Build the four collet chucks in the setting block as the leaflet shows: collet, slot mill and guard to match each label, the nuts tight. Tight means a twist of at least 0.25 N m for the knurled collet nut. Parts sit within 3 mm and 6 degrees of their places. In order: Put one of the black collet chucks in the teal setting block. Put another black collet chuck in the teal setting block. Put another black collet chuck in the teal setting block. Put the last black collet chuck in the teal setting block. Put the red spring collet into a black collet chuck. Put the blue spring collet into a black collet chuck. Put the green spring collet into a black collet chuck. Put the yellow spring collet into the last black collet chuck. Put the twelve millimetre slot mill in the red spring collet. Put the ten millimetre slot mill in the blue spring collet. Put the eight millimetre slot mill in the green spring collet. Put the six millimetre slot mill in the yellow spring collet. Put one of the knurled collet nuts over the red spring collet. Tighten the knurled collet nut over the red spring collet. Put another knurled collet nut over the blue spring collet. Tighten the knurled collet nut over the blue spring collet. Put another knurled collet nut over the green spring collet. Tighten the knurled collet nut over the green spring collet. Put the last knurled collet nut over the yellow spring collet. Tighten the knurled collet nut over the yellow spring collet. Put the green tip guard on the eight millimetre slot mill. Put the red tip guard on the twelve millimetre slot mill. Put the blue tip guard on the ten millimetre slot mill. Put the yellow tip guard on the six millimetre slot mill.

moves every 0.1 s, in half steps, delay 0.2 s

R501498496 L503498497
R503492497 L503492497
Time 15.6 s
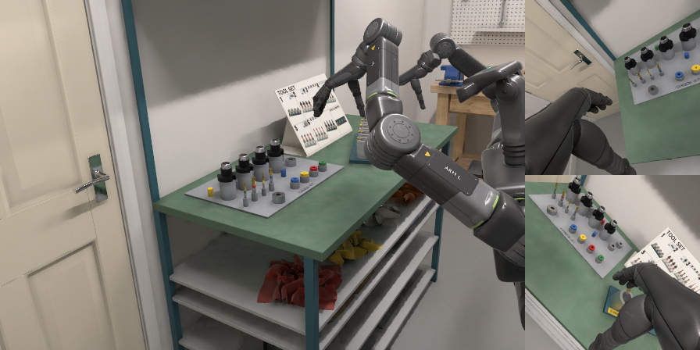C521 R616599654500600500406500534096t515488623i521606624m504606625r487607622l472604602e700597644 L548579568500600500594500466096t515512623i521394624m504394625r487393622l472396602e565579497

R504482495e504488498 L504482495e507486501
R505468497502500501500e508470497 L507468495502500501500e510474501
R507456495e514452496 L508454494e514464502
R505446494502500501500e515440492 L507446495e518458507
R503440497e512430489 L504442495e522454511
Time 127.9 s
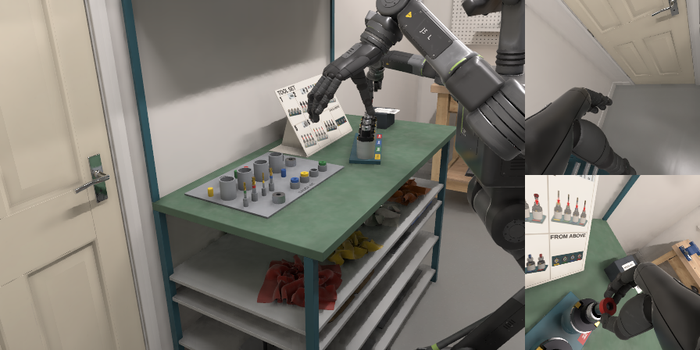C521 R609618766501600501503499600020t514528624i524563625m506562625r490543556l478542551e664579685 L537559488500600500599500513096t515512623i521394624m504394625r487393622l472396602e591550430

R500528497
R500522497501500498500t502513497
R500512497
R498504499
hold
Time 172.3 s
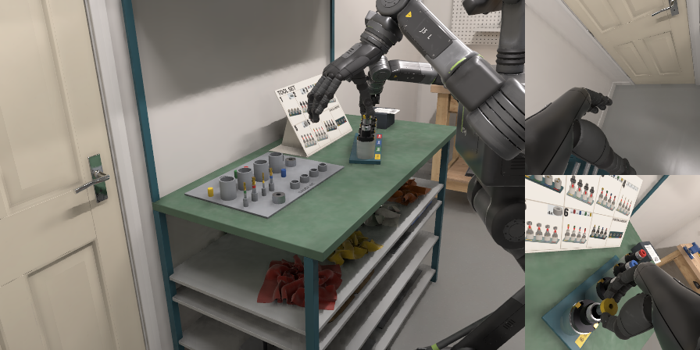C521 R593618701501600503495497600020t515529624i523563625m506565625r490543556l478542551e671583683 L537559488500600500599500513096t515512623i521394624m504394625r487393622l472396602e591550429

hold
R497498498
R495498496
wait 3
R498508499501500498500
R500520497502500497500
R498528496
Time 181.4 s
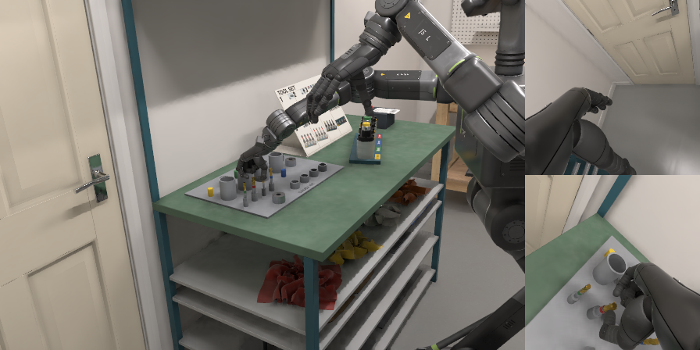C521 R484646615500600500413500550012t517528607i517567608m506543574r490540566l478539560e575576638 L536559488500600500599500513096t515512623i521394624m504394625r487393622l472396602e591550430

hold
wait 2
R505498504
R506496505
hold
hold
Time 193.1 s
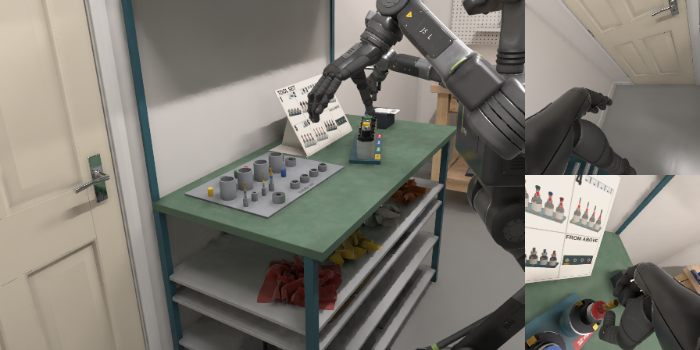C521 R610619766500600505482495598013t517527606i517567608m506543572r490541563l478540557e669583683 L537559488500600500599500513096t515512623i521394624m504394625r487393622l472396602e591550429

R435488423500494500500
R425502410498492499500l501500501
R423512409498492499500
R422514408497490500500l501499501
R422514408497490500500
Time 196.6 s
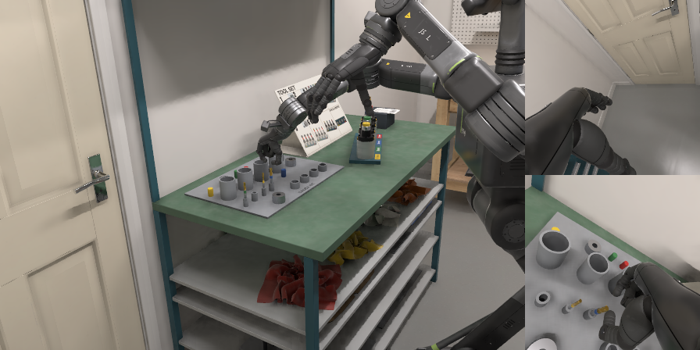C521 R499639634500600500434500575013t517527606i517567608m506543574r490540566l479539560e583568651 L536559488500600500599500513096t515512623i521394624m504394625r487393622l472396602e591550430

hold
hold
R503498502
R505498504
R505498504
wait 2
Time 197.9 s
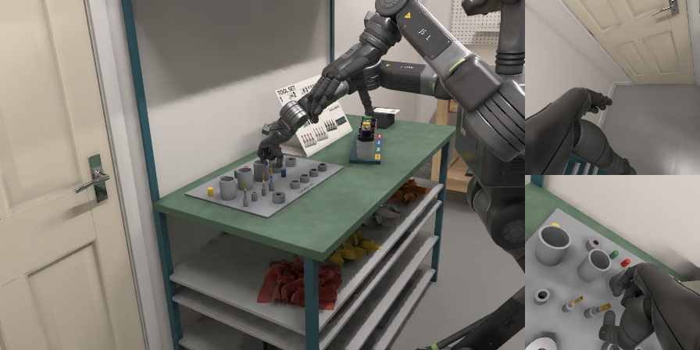C521 R500642634500600500434500575013t517527606i517567608m506543574r490540566l479539560e583569652 L536559488500600500599500513096t515512623i521394624m504394625r487393622l472396602e591550430

hold
hold
R502498501
hold
hold
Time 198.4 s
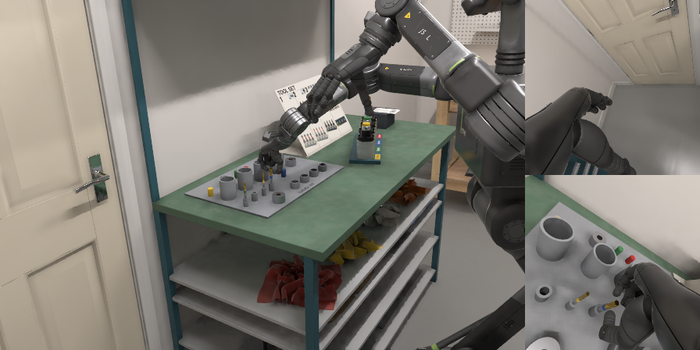C521 R500647634500600500434500575013t517527606i517567608m506543574r490540566l479539560e582572651 L536559488500600500599500513096t515512623i521394624m504394625r487393622l472396602e591550430

Rt500505500i500495500
hold
Ri500495500
Rt500502500i501495500
Ri501495500
Rt500502500i501495500
Rt500503500i500495500
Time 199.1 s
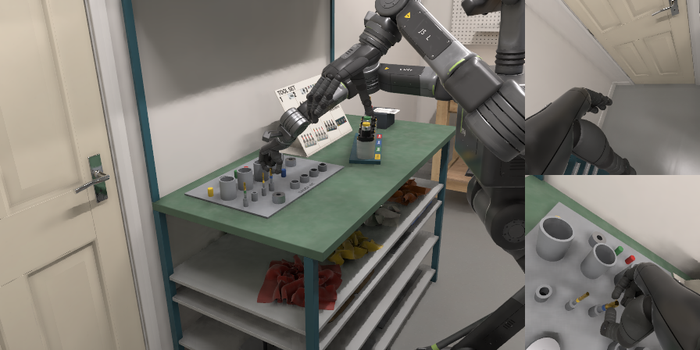C521 R500647634500600500434500575005t517532606i518561608m507543574r490540566l479539560e582572651 L536559488500600500599500513096t515512623i521394624m504394625r487393622l472396602e591550430

Rt500504500i500495500
Rt500500499i500499499
Rt501502498i501497498m500500499r500500499l500501499
Rt501504497i501496496m500500497r500500497l500500497
Ri501496498l501500497
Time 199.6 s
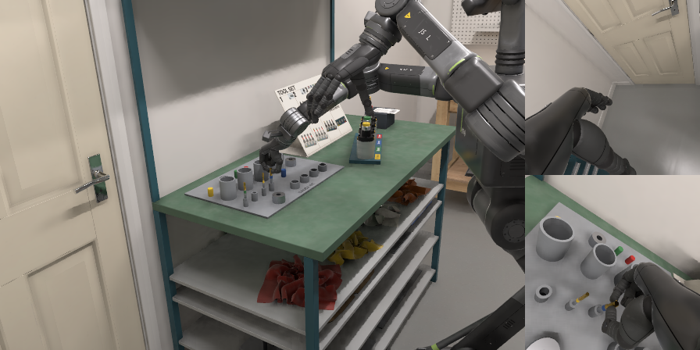C521 R500647634500600500434500575001t517534607i518556609m507543574r490540566l479539560e582572651 L536559488500600500599500513096t515512623i521394624m504394625r487393622l472396602e591550430

R502492501t500505498i501495498m500500497r500500497l501500497
R503482500m500500497r500500497l501501497
R503466500m500500497e502480501
R503450500m500500497r500500497l500500498e505472504
R502448501m500500497l500500498e503470502
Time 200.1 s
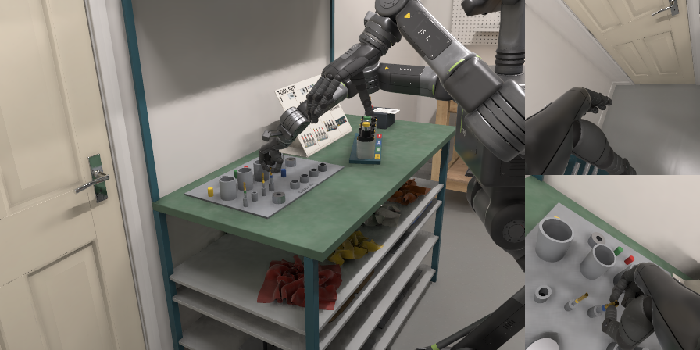C521 R500646634500600500434500575000t518534606i519555608m507544570r490540562l479539556e583571651 L536559488500600500599500513096t515512623i521394624m504394625r487393622l472396602e591550430

R502460501m500500497r500501497l500500498
R502480501
R502490501m500501497l500501498
Rr499501498
hold
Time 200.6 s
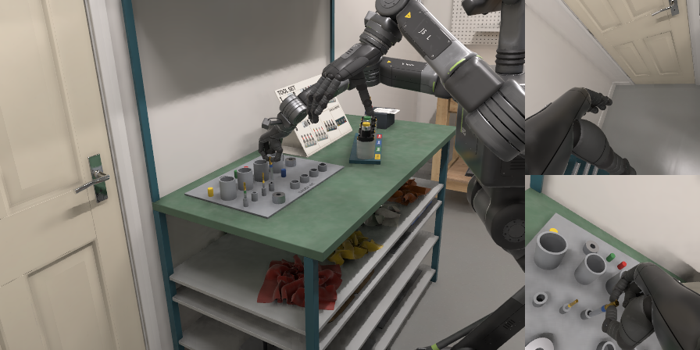C521 R500637634500600500434500575000t517535606i519555608m507544565r490541558l479540553e584566652 L536559488500600500599500513096t515512623i521394624m504394625r487393622l472396602e591550429

R503498500
R506498502r500502499l500501500
R516494515500502500500
R531488531500506500500
R552482554500510500500
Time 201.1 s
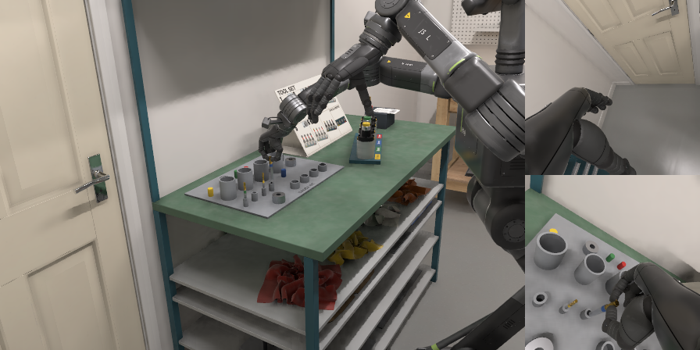C521 R500636635500600500434500575000t517535606i519555608m507545563r490543556l478541551e584565652 L536559488500600500599500513096t515512623i521394624m504394625r487393622l472396602e591550429

R570480570500514500500
R578476582500518500500
R582476584501520498500
R583474586503522500500
R584474584503524500500
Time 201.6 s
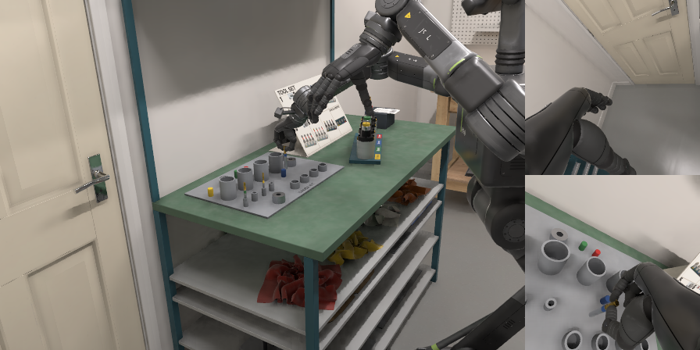C521 R514632650499600500443499582000t517535606i519555608m507545563r490543556l478542551e595563664 L537559488500600500599500513096t515512623i521394624m504394625r487393622l472396602e591550429

R583474583501526498500
R581474584501528498500
R581476584503528500500
R583476583503530500500
R583474583503530500500e575504527
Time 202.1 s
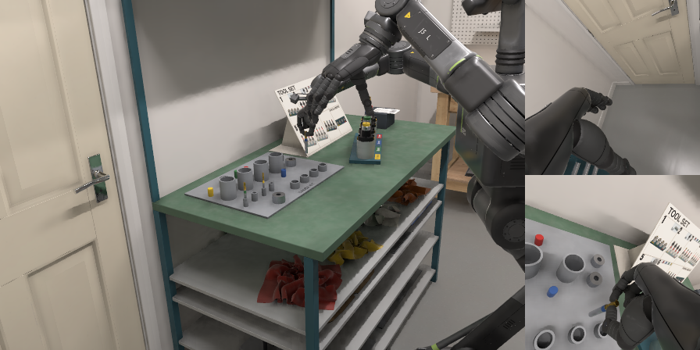C521 R535626671500600502462498593000t517535606i519555608m507545563r490543556l478542551e614562677 L536559488500600500599500513096t515512623i521394624m504394625r487393622l472396602e591550430

R583474583501530498500
R581474582501530498500
R581476582503530500500
R580474583504530498500
R581474584504530498500
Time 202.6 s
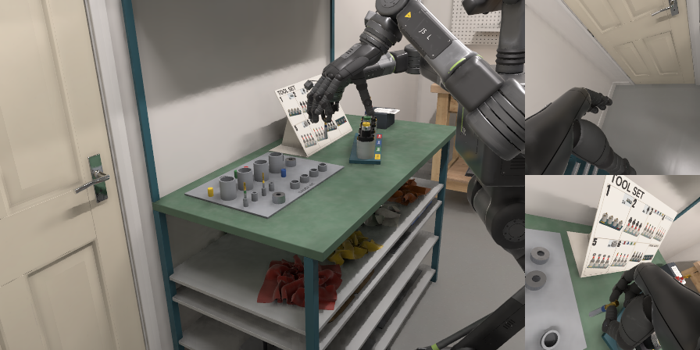C521 R555620693501600503487497599000t517535606i519555608m507545563r490543556l478542551e633565684 L537559488500600500599500513096t515512623i521394624m504394625r487393622l472396602e591550429

R580474583502530497500
R581474582501528498500t501504499i501495497
R580474580503526500500
R581474582503526500500
R580474583502524497500
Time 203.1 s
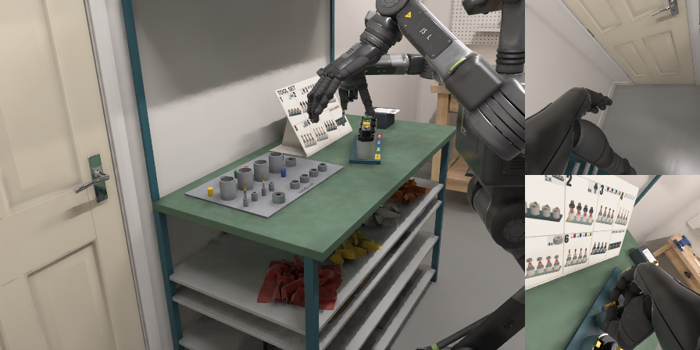C521 R576614714502600504512495599000t518535606i520555608m507545563r490543556l478542551e649571686 L537559488500600500599500513096t515512623i521394624m504394625r487393622l472396602e591550429

R580476583502522497500t501503499i500495497
R578474582503520500500t501504498
R576476578503518500500
R564482564501514498500t500503499r500500501e518518493
R550492550501510498500t500504499
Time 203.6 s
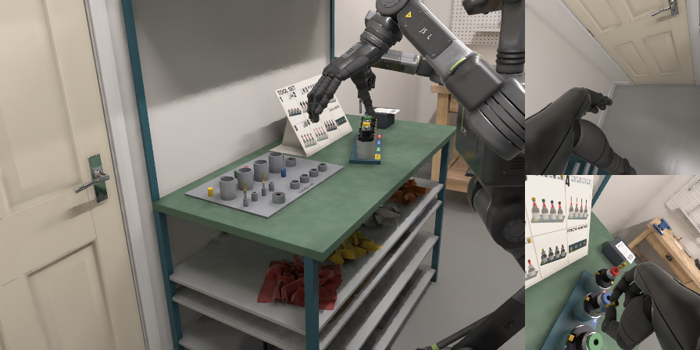C521 R596609736504600505531494595000t518534606i519555608m507545563r490543556l478542551e659577686 L537559488500600500599500513096t515512623i521394624m504394625r487393622l472396602e591550429

R528502529
R512510511t500503498
Rt500502499i500497498m500500501r500499501l501499501
Rm500500503r500499502l501499502
Rm500499504r500499502l501499502
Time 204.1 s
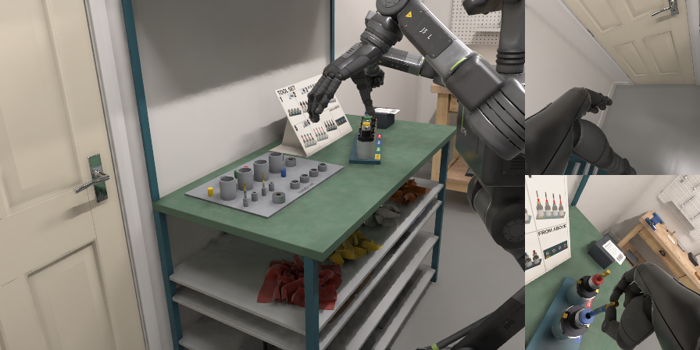C521 R605609745505600505537494593000t518534606i519555608m507545563r490543557l478542551e663580685 L537559488500600500599500513096t515512623i521394624m504394625r487393622l472396602e591550429

Rr500499502l500499502
hold
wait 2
R495498496
hold
hold
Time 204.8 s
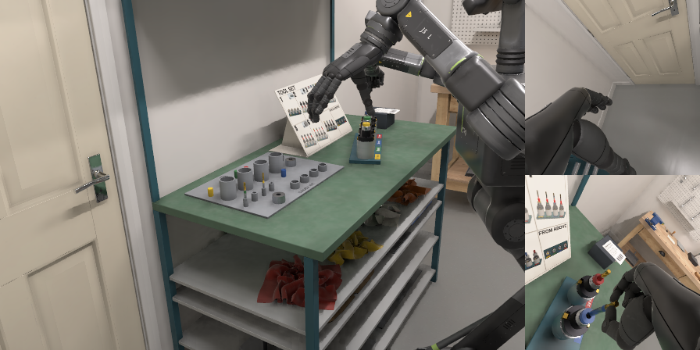C521 R605609745505600505537493593000t518534607i519555608m507544567r490541560l478540554e663580685 L537559488500600500599500513096t515512623i521394624m504394625r487393622l472396602e591550429

R498496496
hold
hold
R498498496
R498498493
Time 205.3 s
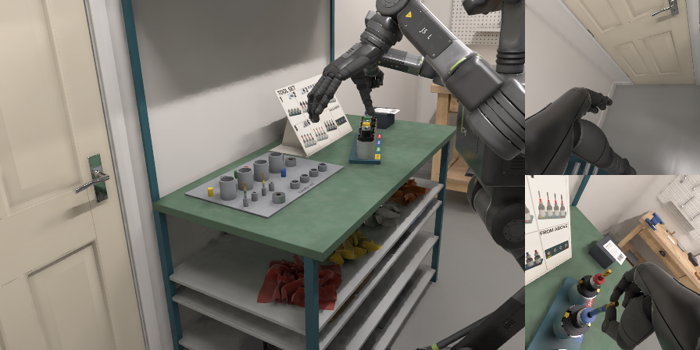C521 R604609744505600505537493593000t518534607i519555608m507544567r490541560l478540554e663580685 L537559488500600500599500513096t515512623i521394624m504394625r487393622l472396602e591550429

R498500493
R498502496
R500506497
R501506498
R501506498
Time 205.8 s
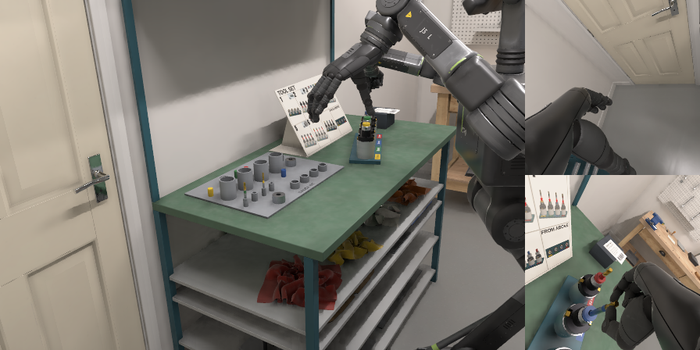C521 R604610744505600505537493593000t518534607i519555608m507544567r490541560l478540554e663580685 L537559488500600500599500513096t515512623i521394624m504394625r487393622l472396602e591550429

R498504499
R498502499
hold
hold
R498512499
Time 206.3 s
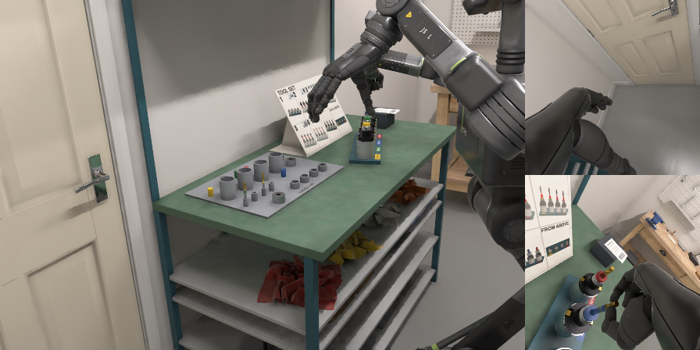C521 R604611744505600505537493593000t518534607i519555608m507544567r490541560l478540554e663580685 L537559488500600500599500513096t515512623i521394624m504394625r487393622l472396602e591550429

R500526500
R500536500
R500534500
R500526500
R500516500
hold
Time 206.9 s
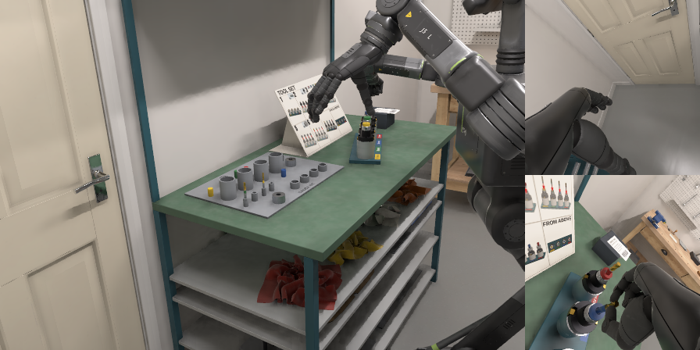C521 R604618744505600505537493593000t518534607i519555608m507544567r490541560l478540554e664581685 L537559488500600500599500513096t515512623i521394624m504394625r487393622l472396602e591550429

hold
hold
Rt500501499i501498498m500500501r500500501
Rt500501500i500499500r500500501
Rt500499500i500501500m500500499r500500499
Rt500498500m500500499r500500499
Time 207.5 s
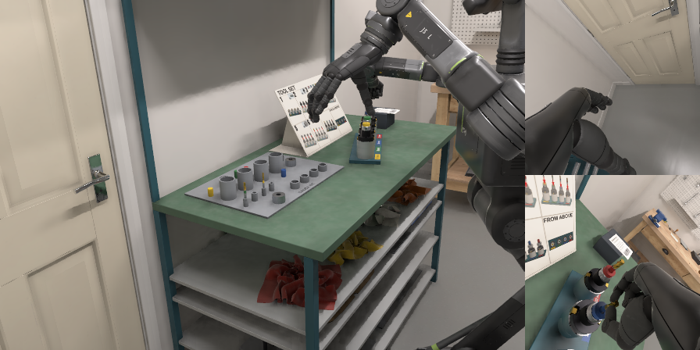C521 R604620745505600505537493593000t518534606i519555608m507544567r490541560l478540554e664581685 L537559488500600500599500513096t515512623i521394624m504394625r487393622l472396602e591550429

Rt500498500i500502500
R500498497t500497500i500503500
Rt500495500i499507500m500500501r500500501l500500501
Rt500494501i499509499m500500504r500500502l500499502
Rt500497500m500500506r500500503l501499503
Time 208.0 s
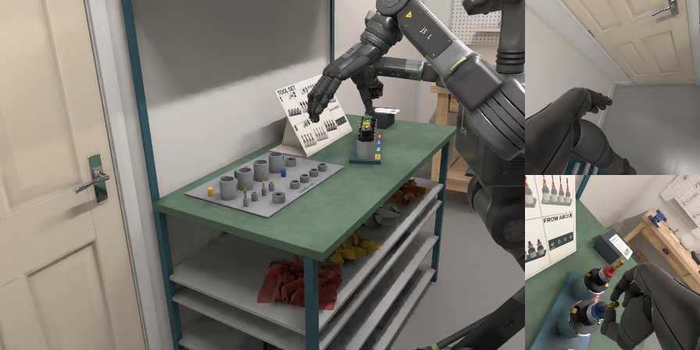C521 R604620744505600505537493593005t518531607i519559608m507544567r490541559l478540554e664581685 L537559488500600500599500513096t515512623i521394624m504394625r487393622l472396602e591550429

Rr500500503l501499503
R497494498t500501499m499500503
R496478495500498500500r500500502l500500502
R490462487500496500500m500500501r500500502
R466464462500490500500m500500501
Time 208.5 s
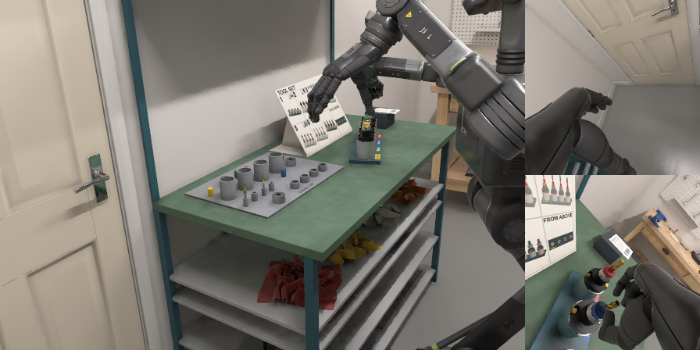C521 R604620744505600505537493593013t518527606i518567607m506543573r490541563l479539558e664581685 L537559488500600500599500513096t515512623i521394624m504394625r487393622l472396602e591550429

R440476434500486500500r500499501l500500501
R424494415500482500500
R418504410500478500500r500499501
R418512410500476500500
R418514410497474500500
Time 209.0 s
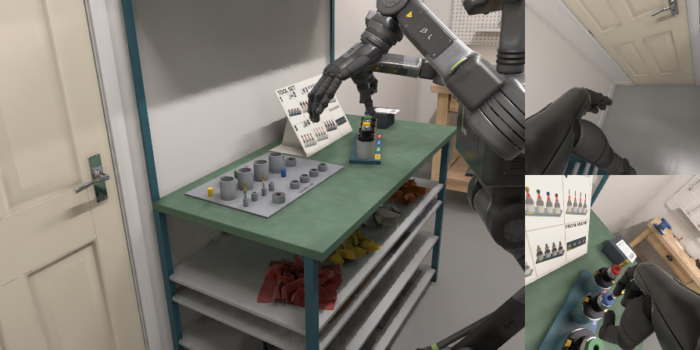C521 R594614733504600506528493596013t518527606i518567607m506543574r490541565l478539559e661578685 L537559488500600500599500513096t515512623i521394624m504394625r487393622l472396602e591550429

R419514411497472500500
R421512410497470500500
R421512410499468502500e450470500 Le499500502
R419512408499466502500
R418510410496466502500
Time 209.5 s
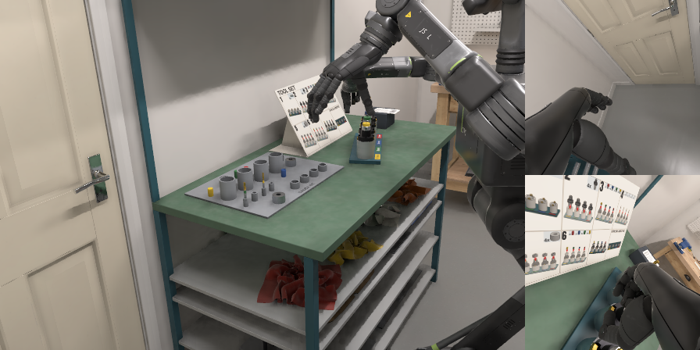C521 R572618709503600506502494600013t518527606i518567607m506543574r490540566l478539560e648571686 L537559488500600500599500513096t515512623i521394624m504394625r487393622l472396602e591550430

R419512411497466500500
R419512411497466500500
R419512411497464500500
R421512412497464500500e430474480
R421512412497464500500e428476476
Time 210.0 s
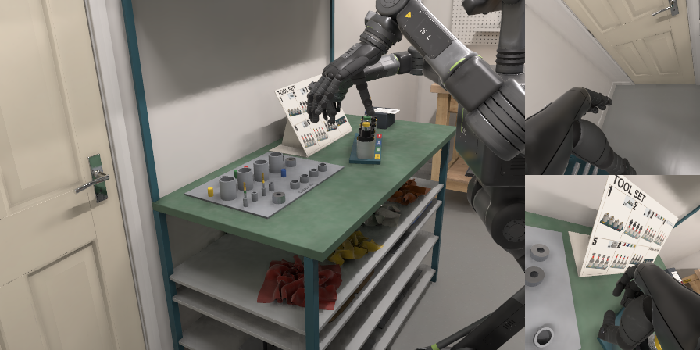C521 R554622689501600505476495597013t518527606i518567607m506543574r490540566l478539560e635565684 L537559488500600500599500513096t515512623i521394624m504394625r487393622l472396602e591550430

R422512411499464502500e432478474
R421512410499462502500
R419512411497464500500
R419512411497464500500
R421512412497466500500
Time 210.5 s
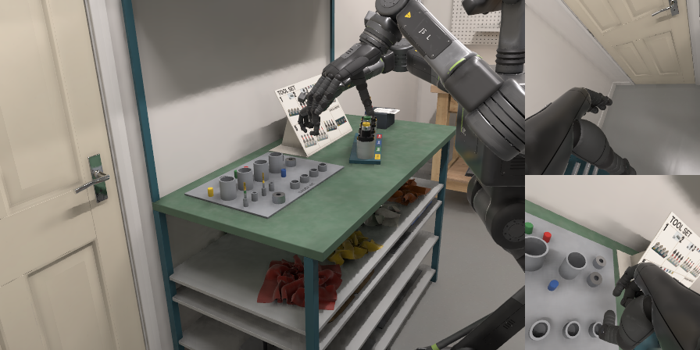C521 R534625666500600504447497585013t518527606i518567607m506543574r490540566l478539560e617560678 L537559488500600500599500513096t515512623i521394624m504394625r487393622l472396602e591550430

R422512411497466500500
R422512411499468502500
R422512411499468502500
R421512412499470502500
R421512412497472500500e435510433
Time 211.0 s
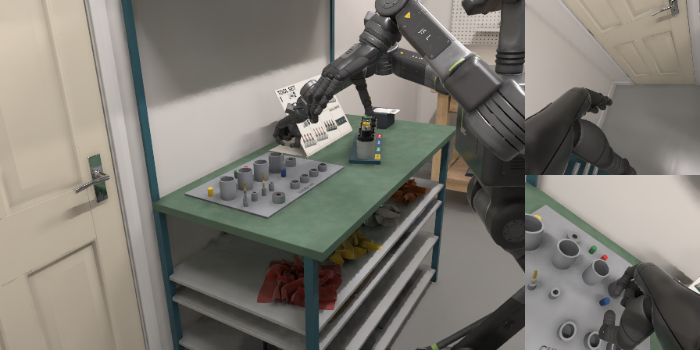C521 R513629644500600502424499566013t518527606i518567607m506543574r490540566l478539560e598560666 L536559488500600500599500513096t515512623i521394624m504394625r487393622l472396602e591550430

R421512412497474500500
R421510415499476502500
R423512414499478502500
R424514415499480502500
R434516428499484502500
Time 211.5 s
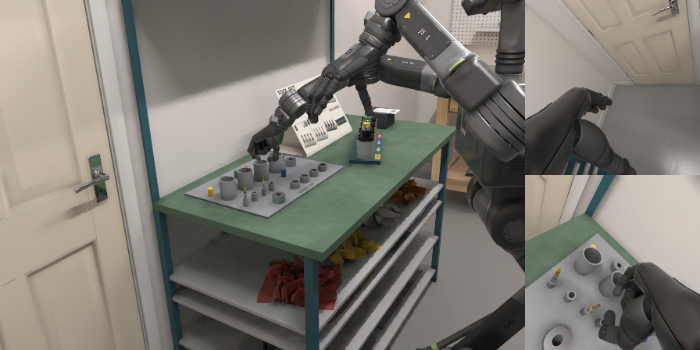C521 R493633622501600500411500546013t518527606i518567607m506543574r490540566l478539560e582564649 L536559488500600500599500513096t515512623i521394624m504394625r487393622l472396602e591550430

R448516446502490501500
R470514470
R488514489500498503500
hold
hold
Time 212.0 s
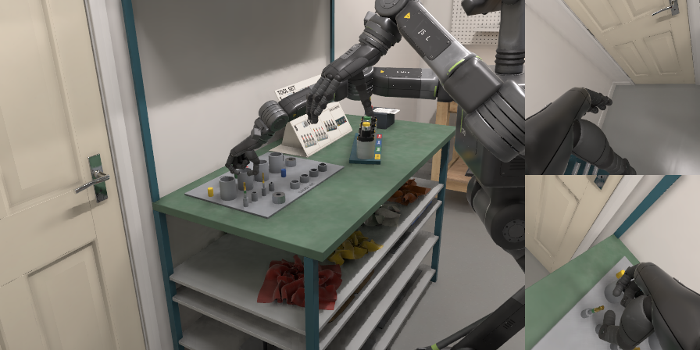C521 R478638604501600500406501534013t518527606i518567607m506543574r490540566l479539560e571572629 L536559487500600500599500513096t515512623i521394624m504394625r487393622l472396602e591550429

hold
hold
hold
hold
R503498502
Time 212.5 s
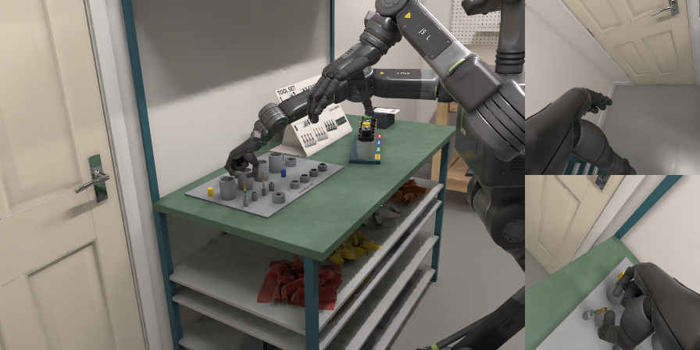C521 R477639605500600500406500534013t518527606i518567607m506543574r490540566l479539560e571573629 L536559488500600500599500513096t515512623i521394624m504394625r487393622l472396602e591550429

R506498505
hold
hold
R503498502
hold
